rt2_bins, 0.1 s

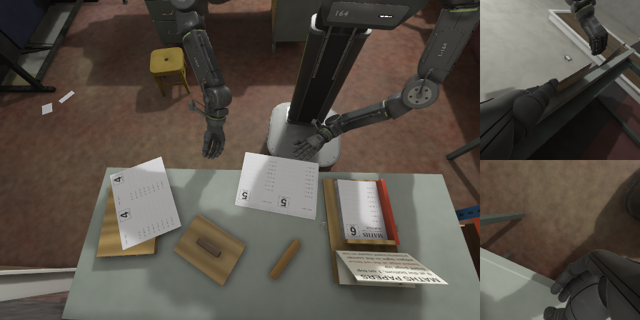R 483 -424 779, 93 -17 -33, -32 8 -94, 15, tips 12 26 104, 18 53 105, 3 53 105, -11 53 102, -23 55 92. L 367 -84 638, 60 -49 -63, -49 39 -78, 26, tips 47 -87 63, 22 -121 81, 3 -129 86, -15 -122 82, -33 -103 71. Base. Camera 795 -216 1484, -40 -11 -91, -18 98 -4

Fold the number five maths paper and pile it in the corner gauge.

0 125 139 128 128 126 142 209 128 128 128 128 128 128 128 128 128 128 128 128 128 128 128 128 128 128 128 128 128 173 128 128 128 128 128 128 128 128 128 128 128 128 128 128 128 128 128 128
